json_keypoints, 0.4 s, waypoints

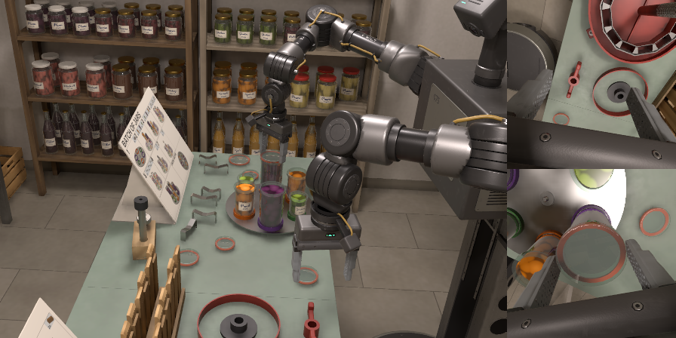R 493 -354 152, 0 0 -100, 61 -79 0, 77. L 503 389 299, 0 0 -100, 100 -1 0, 87. Base. Camera 741 1193 993, -11 -86 -50, -99 10 4
{"right": {"points": [492.4, -354.0, 272.0, 462.9, -315.7, 151.9, 522.1, -392.5, 152.0]}, "left": {"points": [503.5, 389.2, 419.2, 556.6, 388.5, 299.0, 449.5, 389.7, 299.4]}, "base": [0.0, 0.0, 0.000]}

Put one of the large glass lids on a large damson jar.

{"right": {"points": [491.6, -354.5, 270.1, 458.9, -312.1, 150.2, 524.4, -396.7, 150.1]}, "left": {"points": [503.4, 389.2, 419.2, 556.5, 388.4, 299.0, 449.4, 389.7, 299.4]}}
